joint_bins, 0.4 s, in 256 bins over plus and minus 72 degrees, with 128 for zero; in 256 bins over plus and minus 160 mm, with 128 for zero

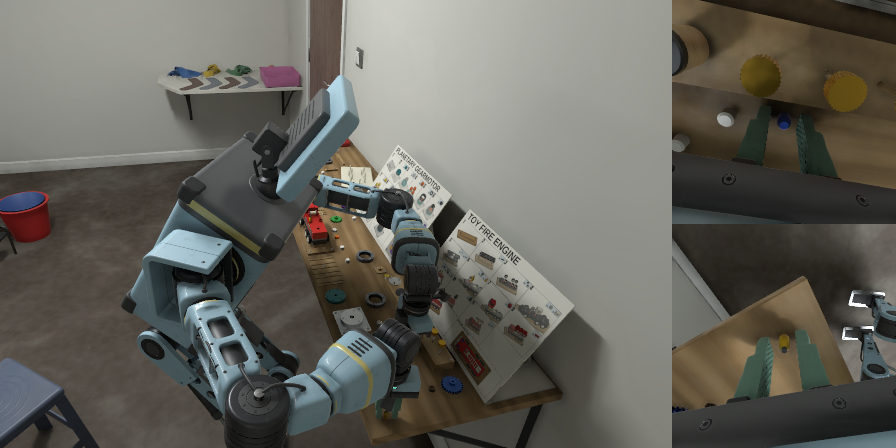R joints 118 52 -94 111 -94 85 -45, 487 -248 22, 0 0 -100, -97 -25 0, 24. L joints 116 7 -92 83 85 -87 -76, 512 -27 14, 0 0 -100, 47 -88 0, 27. Torso joints 343. Base. Camera 511 -895 871, -20 83 -51, 97 25 4

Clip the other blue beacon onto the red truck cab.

128 128 128 128 128 128 128 0 128 128 128 128 127 128 128 0 128 128 128 128
